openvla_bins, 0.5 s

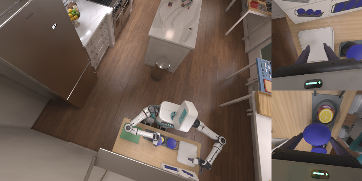R 268 611 1417, 24 50 83, 40 -83 38, 124. L 658 810 1342, -8 37 93, -95 -30 4, 62. Base. Camera 1704, 8 -38 -92

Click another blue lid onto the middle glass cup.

140 114 135 130 123 117 205 128 128 128 128 128 128 123 128 128 128
